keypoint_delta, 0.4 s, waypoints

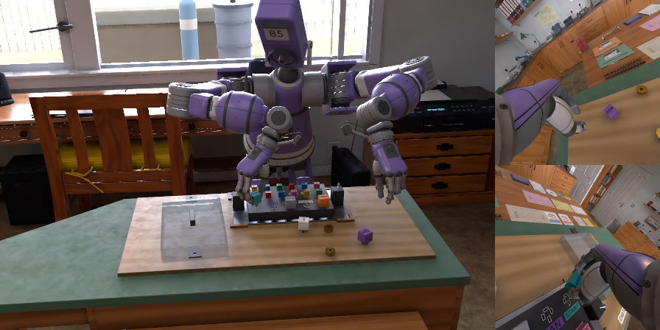R 2 686 1313, 0 100 0, -79 0 -61, 23, tips 15 28 124, 23 67 125, 6 66 125, -10 43 56. L 341 651 1227, 0 100 0, -33 0 94, 9, tips 15 -30 124, 15 -64 125, 6 -44 74, -10 -41 66. Base. Camera 1633, -1 41 91, 100 2 0

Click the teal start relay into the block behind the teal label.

R504501510492501484506500517t501516495i499493498m500492497r500500500 L499500501503499494499499503t500500500i500500500m500500500r500500499 B500500500
